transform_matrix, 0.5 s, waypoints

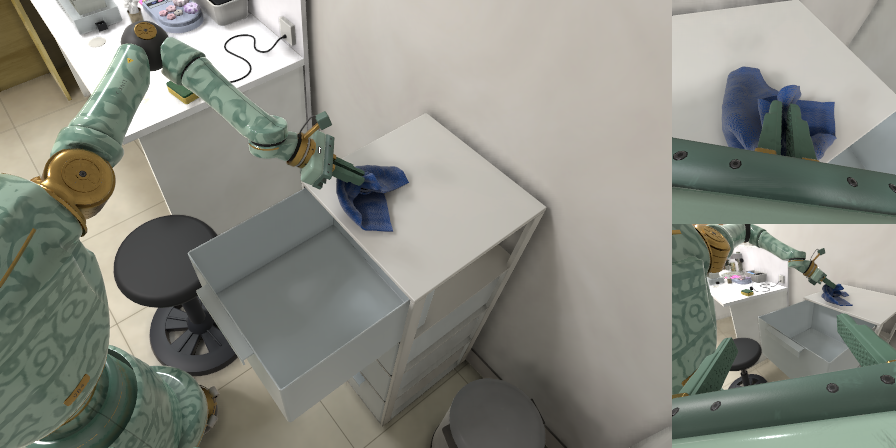R 449 -51 1057, -34 94 -8, 91 35 22, 110. L 468 583 953, 79 32 -52, 36 -93 -2, 7. Camera 716 -85 1738, -24 55 -80, 91 41 0
right matrix: -0.236 0.911 -0.340 0.449 -0.002 0.349 0.937 -0.051 0.972 0.222 -0.080 1.057; gripper: 0.110
left matrix: 0.494 0.362 0.790 0.468 0.175 -0.932 0.318 0.583 0.852 -0.019 -0.524 0.953; gripper: 0.007

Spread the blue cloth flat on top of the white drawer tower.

right matrix: -0.236 0.910 -0.340 0.449 -0.002 0.349 0.937 -0.052 0.972 0.222 -0.080 1.057
left matrix: 0.539 0.363 0.760 0.480 0.196 -0.932 0.306 0.589 0.819 -0.016 -0.574 1.013; gripper: 0.008
